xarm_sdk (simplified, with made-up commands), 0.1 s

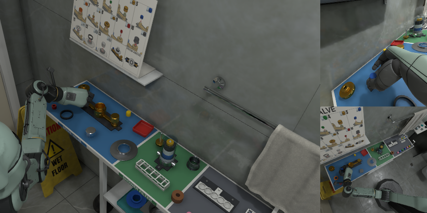R 657 505 65, 64 42 -65, 55 -84 0, 21, tips 19 28 149, 20 84 150, 8 52 89, -14 48 79. Camera 7 -450 988, 61 47 -64, 68 -72 12
arm.set_servo_cartesian([656.7, 505.0, 65.2, 179.8, -49.8, 33.4])
arm.set_gripper_position(152)
arm.move_thumb(19.5, 28.2, 148.7)
arm.move_index(19.7, 83.6, 150.1)
arm.move_middle(8.2, 52.0, 89.1)
arm.move_ring(-13.6, 48.4, 79.2)

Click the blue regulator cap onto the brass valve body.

arm.set_servo_cartesian([658.2, 502.4, 50.0, 179.7, -49.8, 33.3])
arm.set_gripper_position(150)
arm.move_thumb(19.4, 27.8, 148.3)
arm.move_index(19.7, 83.6, 149.1)
arm.move_middle(8.2, 52.3, 88.9)
arm.move_ring(-13.6, 48.4, 79.3)
